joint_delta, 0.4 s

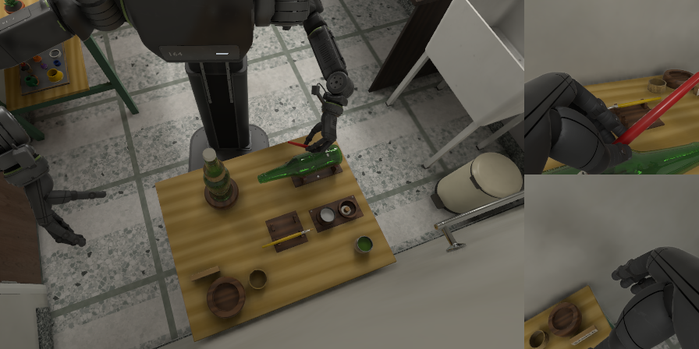R joints 80 64 -66 112 78 -65 99, 548 -188 422, 11 75 -65, 84 -42 -34, 81, tips 13 -10 103, 18 89 104, 3 90 105, -11 90 102, -24 88 86. L joints -53 14 33 130 88 -41 -13, 275 298 158, 33 -64 -70, -94 -29 -17, 6, tips 12 -27 105, 17 -46 106, 3 -46 105, -11 -45 102, -23 -42 91. Torso joints 819. Base. Camera 692 121 998, -36 3 -93, 3 100 2

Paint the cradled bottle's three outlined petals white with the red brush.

L498515541473558477471494t500488496i500508497m500502499r501502499l500500500 B500500500
